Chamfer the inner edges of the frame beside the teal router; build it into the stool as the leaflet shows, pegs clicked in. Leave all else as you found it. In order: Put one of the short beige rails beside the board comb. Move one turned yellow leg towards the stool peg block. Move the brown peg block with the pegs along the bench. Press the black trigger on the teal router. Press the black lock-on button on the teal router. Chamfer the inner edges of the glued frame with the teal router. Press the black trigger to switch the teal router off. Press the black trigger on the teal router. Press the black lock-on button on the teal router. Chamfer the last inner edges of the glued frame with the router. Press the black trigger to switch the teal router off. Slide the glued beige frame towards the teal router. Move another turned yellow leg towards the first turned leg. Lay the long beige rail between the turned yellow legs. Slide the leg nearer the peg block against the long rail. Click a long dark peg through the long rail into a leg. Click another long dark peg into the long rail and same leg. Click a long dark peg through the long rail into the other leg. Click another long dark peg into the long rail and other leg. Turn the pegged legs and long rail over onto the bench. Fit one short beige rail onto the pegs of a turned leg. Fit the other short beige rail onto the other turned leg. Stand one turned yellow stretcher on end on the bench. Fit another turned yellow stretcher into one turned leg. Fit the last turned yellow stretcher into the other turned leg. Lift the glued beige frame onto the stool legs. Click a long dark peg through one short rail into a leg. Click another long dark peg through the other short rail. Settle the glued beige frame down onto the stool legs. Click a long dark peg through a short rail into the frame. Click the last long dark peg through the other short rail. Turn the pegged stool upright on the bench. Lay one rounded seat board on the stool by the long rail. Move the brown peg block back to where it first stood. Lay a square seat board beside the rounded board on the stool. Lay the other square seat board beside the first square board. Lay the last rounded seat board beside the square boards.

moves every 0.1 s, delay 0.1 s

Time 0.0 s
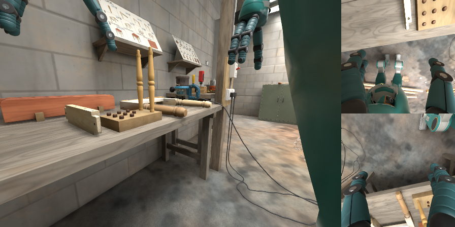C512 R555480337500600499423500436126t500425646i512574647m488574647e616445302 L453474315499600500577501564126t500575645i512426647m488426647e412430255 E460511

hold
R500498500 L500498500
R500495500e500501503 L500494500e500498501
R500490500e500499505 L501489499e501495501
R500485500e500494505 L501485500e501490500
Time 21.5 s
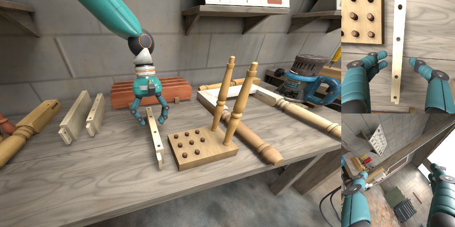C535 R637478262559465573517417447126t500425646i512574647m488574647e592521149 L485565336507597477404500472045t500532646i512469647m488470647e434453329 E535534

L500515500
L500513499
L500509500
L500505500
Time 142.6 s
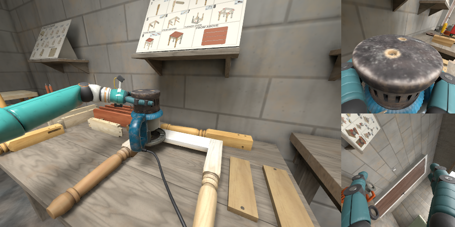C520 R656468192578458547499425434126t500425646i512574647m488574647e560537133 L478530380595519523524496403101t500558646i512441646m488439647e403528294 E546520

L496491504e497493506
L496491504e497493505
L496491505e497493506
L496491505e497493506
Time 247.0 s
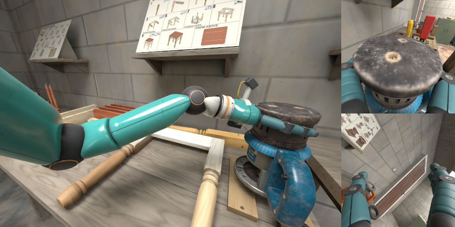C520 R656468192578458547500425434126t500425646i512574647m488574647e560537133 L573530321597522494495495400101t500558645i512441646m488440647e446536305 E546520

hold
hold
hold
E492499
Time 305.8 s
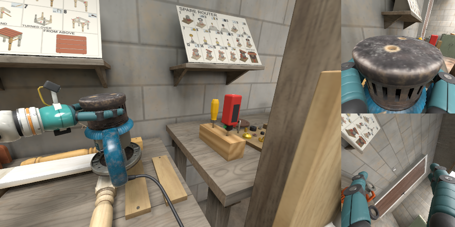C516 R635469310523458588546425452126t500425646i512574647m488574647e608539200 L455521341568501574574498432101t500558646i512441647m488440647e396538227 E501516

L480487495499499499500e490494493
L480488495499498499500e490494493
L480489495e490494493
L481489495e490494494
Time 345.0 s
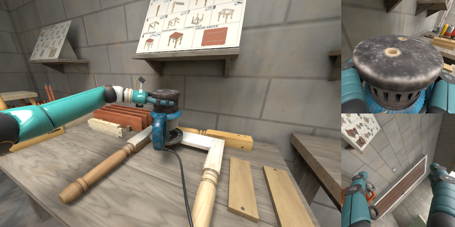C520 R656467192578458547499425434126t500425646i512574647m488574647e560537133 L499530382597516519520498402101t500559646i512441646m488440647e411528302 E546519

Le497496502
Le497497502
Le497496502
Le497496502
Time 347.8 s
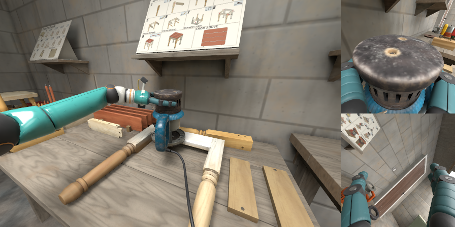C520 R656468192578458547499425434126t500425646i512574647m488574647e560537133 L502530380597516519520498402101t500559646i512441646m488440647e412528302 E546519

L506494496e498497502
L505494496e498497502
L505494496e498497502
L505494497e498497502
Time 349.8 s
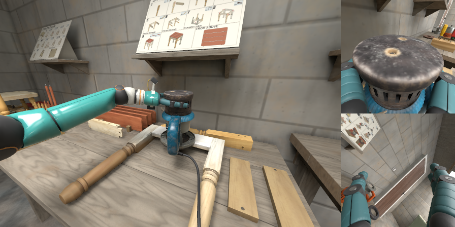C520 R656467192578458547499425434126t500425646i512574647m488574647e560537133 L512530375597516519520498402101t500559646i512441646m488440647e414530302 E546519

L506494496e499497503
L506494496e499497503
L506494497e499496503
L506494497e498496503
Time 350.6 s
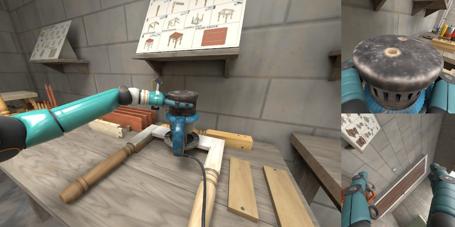C520 R656468192578458547500425434126t500425646i512574647m488574647e560537133 L516530373597516519520498402101t500559646i512441646m488440647e416530302 E546519

L505495497e499496503
Le498497503
Le498497503
L501495499499500502500e497496503
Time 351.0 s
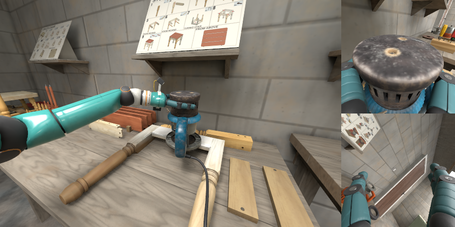C520 R656468192578458547500425434126t500425646i512574647m488574647e560538133 L518531372597516519520498402101t500559646i512441646m488440647e416531302 E546519

Le497496503
Le497497503
Le497496502
Le497496502
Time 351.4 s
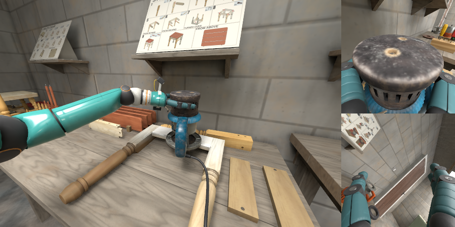C520 R656468192578458547500425434126t500425646i512574647m488574647e560537133 L518530372597516519520498402101t500559646i512441646m488440647e416530302 E546519

Le497496502
Le497497502
Le497496502
Le497496502
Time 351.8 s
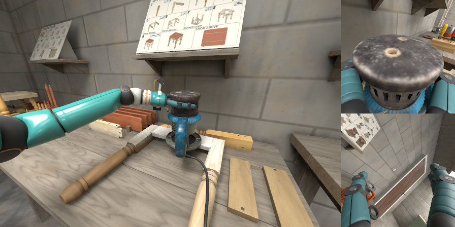C520 R656468192578458547500425434126t500425646i512574647m488574647e560538133 L518531372597516519520498402101t500559646i512441646m488440647e416530302 E546519

Le497496503
Le497497503
Le497497503
Le497496502
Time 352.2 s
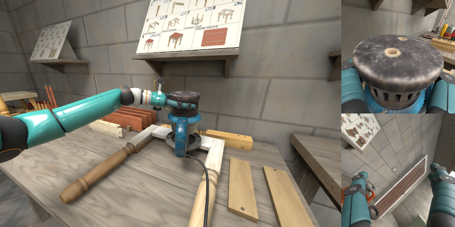C520 R656468192578458547500425434126t500425646i512574647m488574647e560538133 L518530372597516519520498402101t500559646i512441646m488440647e416530302 E546519

Le497496502
Le497496502
Le497496503
Le497496503
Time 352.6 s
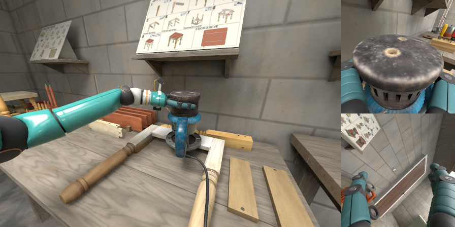C520 R656468192578458547500425434126t500425646i512574647m488574647e560538133 L518531372597516519520498402101t500559646i512441646m488440647e416531302 E546519

Le497496502
Le497496502
Le497497502
Le496497503
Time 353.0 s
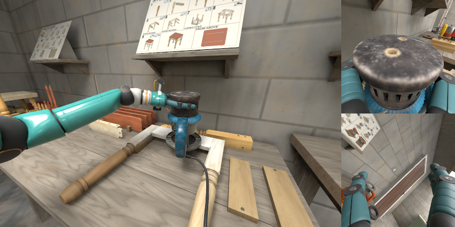C520 R656468192578458547499425434126t500425646i512574647m488574647e560538133 L518531372597516519519498402101t500559646i512441646m488440647e416531302 E546519

Le496496503
Le497496502
Le497496502
Le497496502
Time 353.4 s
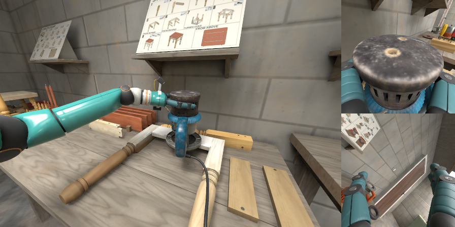C520 R656467192578458547499425434126t500425646i512574647m488574647e560537133 L518530372597516519519498402101t500559646i512441646m488440647e416530302 E546519

Le497496502
Le497497502
Le497497503
Le497496503
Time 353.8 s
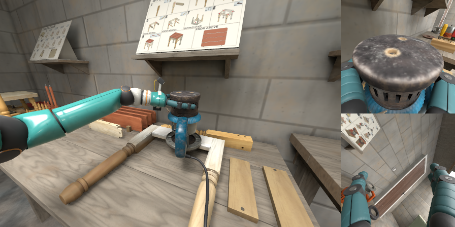C520 R656468192578458547500425434126t500425646i512574647m488574647e560538133 L518531372597516519520498402101t500559646i512441646m488440647e416531302 E546519

Le497496502
Le497496502
Le497496502
Le497496503
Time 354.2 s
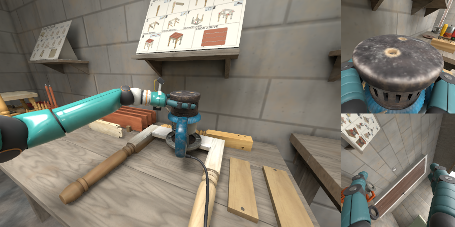C520 R656468192578458547500425434126t500425646i512574647m488574647e560538133 L518531372597516519519498402101t500559646i512441646m488440647e416531302 E546519

Le497497503
Le497497503
Le497496502
Le497496502
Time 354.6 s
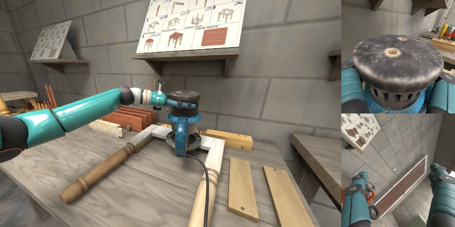C520 R656468192578458547500425434126t500425646i512574647m488574647e560537133 L518530372597516519519498402101t500559646i512441646m488440647e416530302 E546519

Le497496502
Le497496503
Le497496503
Le497496502
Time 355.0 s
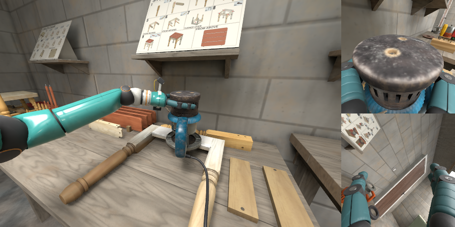C520 R656468192578458547500425434126t500425646i512574647m488574647e560538133 L518531372597516519519498402101t500559646i512441646m488440647e416531302 E546519

Le497496502
Le496497502
L500494498e495496502
L500492497e494496502
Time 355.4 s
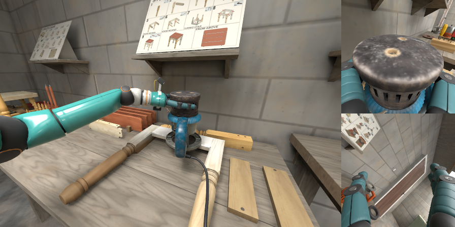C520 R656468192578458547500425434126t500425646i512574647m488574647e560538133 L518531372597516519520498402101t500559646i512441646m488440647e416531302 E546519

L499491496e493495502
L499489496e493494502
L498488496e493494502
L498487497e494494503
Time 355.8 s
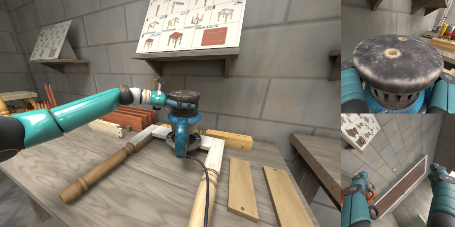C520 R656468192578458547500425434126t500425646i512574647m488574647e560537133 L518530371597517519520499402101t500559646i512441646m488440647e415530302 E546519

L499487498e495494504
Le495494504
Le496494504
Le496494504
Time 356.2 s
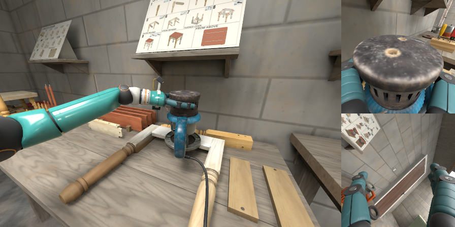C520 R656467192578458547500425434126t500425646i512574647m488574647e560537133 L518530371597517519520498402101t500559646i512441646m488440647e414530301 E546519

Le496494504
Le496495504
Le496495504
Le496495504
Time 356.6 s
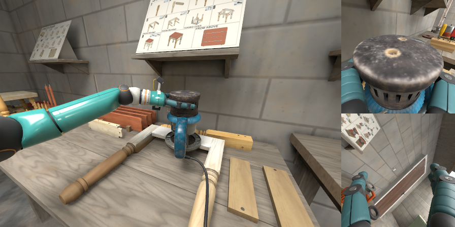C520 R656468192578458547500425434126t500425646i512574647m488574647e560537133 L518530371597517519520498402101t500559646i512441646m488440647e414530301 E546519

Le496494504
Le496494504
L499488499e496494504
L499487499e495494504
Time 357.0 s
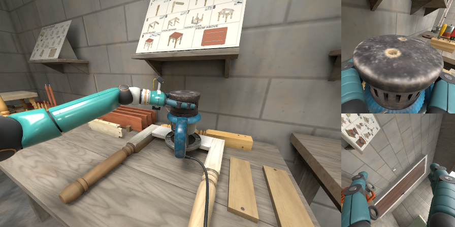C520 R656467192578458547499425434126t500425646i512574647m488574647e560537133 L518530371597517519520498402101t500559646i512441646m488440647e414530301 E546519

L499485499e495493505
L500482499e494492506
L500482499e494491506
L500482499e495492506
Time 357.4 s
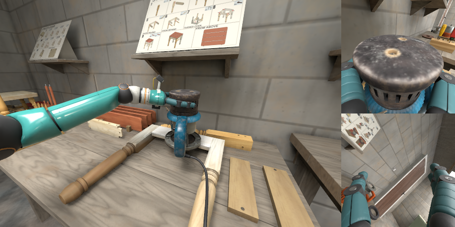C520 R656468192578458547500425434126t500425646i512574647m488574647e560537133 L517528371597517519520498402101t500559646i512441646m488440647e414529302 E546519

L499482499e495492505
L499480499499500500500e494492506
L499480500e494491506
L499481500e494491506
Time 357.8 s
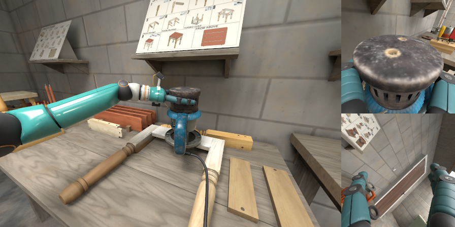C520 R656468192578458547500425434126t500425646i512574647m488574647e560537133 L517526370597517519519498402101t500559646i512441646m488440647e413528303 E546519

L499482500e494491506
L500482499e494492505
L500482499e495492505
L499481500e495491505
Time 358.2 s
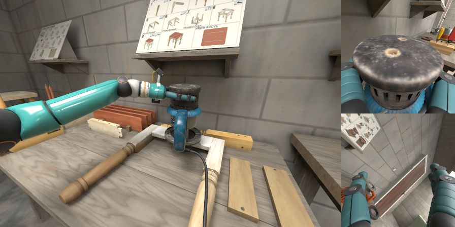C520 R656468192578458547500425434126t500425646i512574647m488574647e560537133 L517523370597517518519498402101t500559646i512441646m488440647e412527304 E546519

L499482500e494491506
L499482500e494492506
L499483500e495492505
L499482500e495492505
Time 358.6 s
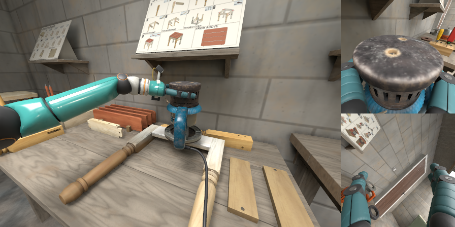C520 R656468192578458547500425434126t500425646i512574647m488574647e560537133 L517520370597517518519498402101t500559646i512441646m488440647e412525305 E546519

L500483500e495492505
Le496494504
L499487500e496494503
Le496495503
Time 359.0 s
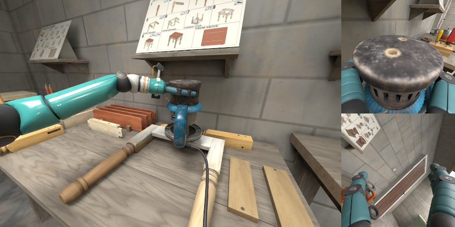C520 R656468192578458547500425434126t500425646i512574647m488574647e560537133 L518519370597517518519498402101t500559646i512441646m488440647e411525306 E546519

Le496495503
Le496495503
Le496494503
L499486500e496494504
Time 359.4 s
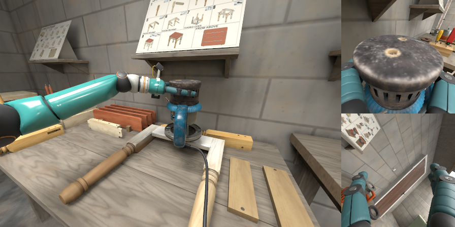C520 R656468192578458547500425434126t500425646i512574647m488574647e560537133 L517519370597517518519498402101t500559646i512441646m488440647e411525305 E546519

L499484500e496492505
L499482500e495491505
Le495492505
Le496494504
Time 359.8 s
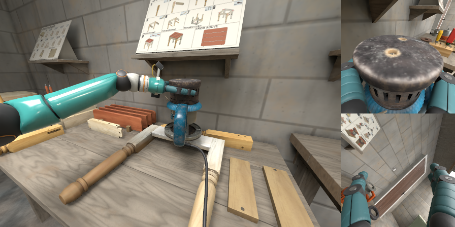C520 R656468192578458547499425434126t500425646i512574647m488574647e560538133 L517517370597517518519498402101t500559646i512441646m488440647e411524306 E546519

Le496494504
Le496494504
Le496494503
Le497494503
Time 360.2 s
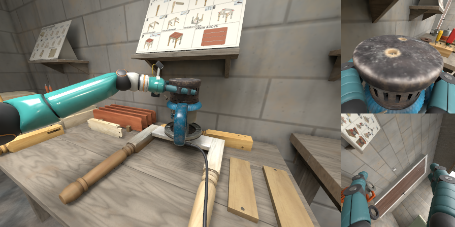C520 R656468192578458547500425434126t500425646i512574647m488574647e560537133 L517517370597517518519498402101t500559646i512441646m488440647e411524306 E546519

Le497494503
Le496494503
Le496494504
Le496494504
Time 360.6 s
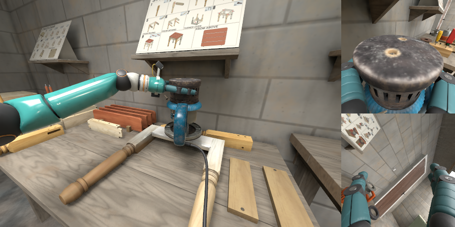C520 R656468192578458547500425434126t500425646i512574647m488574647e560538133 L517517370597517518519498402101t500559646i512441646m488440647e411524306 E546519

Le496494504
Le496494504
Le496494503
Le496494503
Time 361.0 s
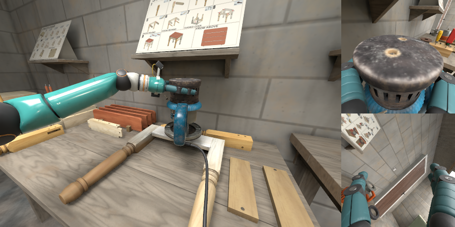C520 R656468192578458547500425434126t500425646i512574647m488574647e560537133 L517517370597517518519498402101t500559646i512441646m488440647e411524306 E546519

Le496494503
Le496494503
Le496494503
Le496494503
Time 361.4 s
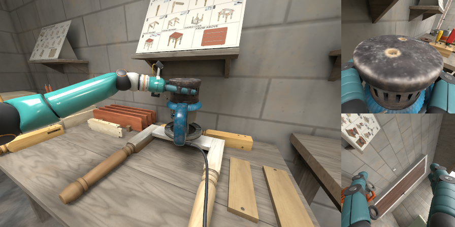C520 R656468192578458547500425434126t500425646i512574647m488574647e560537133 L517517370597517518519498402101t500559646i512441646m488440647e411524306 E546519

Le496494503
Le496494503
Le496494503
Le496494503
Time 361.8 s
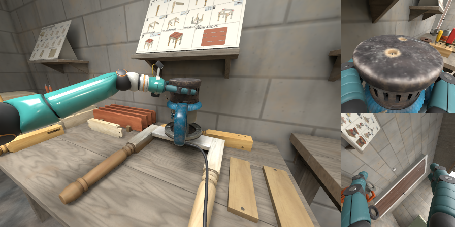C520 R656468192578458547500425434126t500425646i512574647m488574647e560537133 L517517370597517518519498402101t500559646i512441646m488440647e411524306 E546519

Le496494503
Le496494503
Le496494503
Le496494503
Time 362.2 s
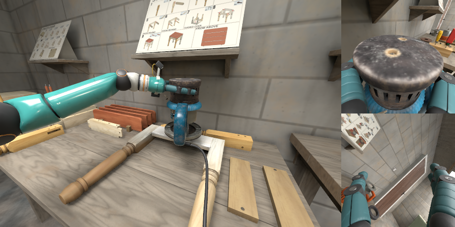C520 R656468192578458547500425434126t500425646i512574647m488574647e560537133 L517517370597517518519498402101t500559646i512441646m488440647e411524306 E546519

Le496494503
Le496494503
Le496494503
Le496494503
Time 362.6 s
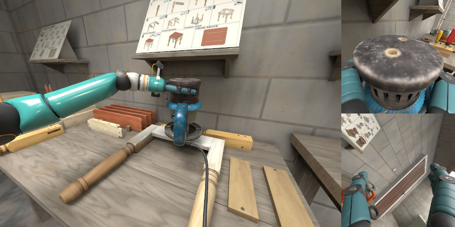C520 R656468192578458547500425434126t500425646i512574647m488574647e560537133 L517517370597517518519498402101t500559646i512441646m488440647e411524306 E546519

Le496494503
L500487500e496494503
L503487497e497494504
L507487494499500500500e498495504
